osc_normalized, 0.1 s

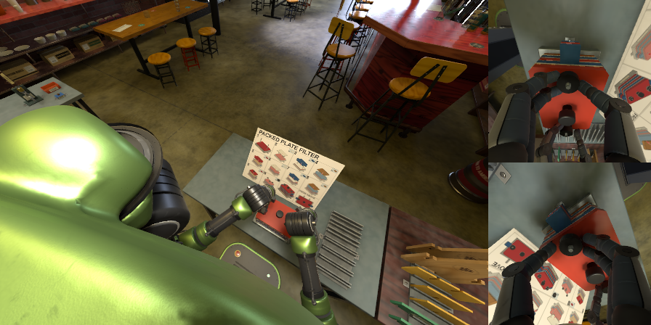R 361 -65 119, 6 10 -99, -86 51 0, 40, tips 0 -29 146, 12 28 147, -12 28 147. L 360 82 120, 0 -11 -99, 100 -5 0, 21, tips 0 19 144, 12 -22 147, -12 -16 146. Base. Camera 91 35 881, 47 29 -84, 53 -85 0

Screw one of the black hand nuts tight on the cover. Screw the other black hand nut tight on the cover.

[0.000, 0.000, 0.000, 0.000, 0.000, 0.000, 0.35, 0.000, 0.000, 0.000, 0.000, 0.000, 0.000, 0.000, 0.000, 0.000, -0.002, 0.001, 0.000, 0.002, -0.004, -0.030, 0.90, 0.000, 0.000, 0.000, 0.000, 0.000, 0.000, 0.000, 0.000, 0.000, 0.000, 0.000, 0.000]
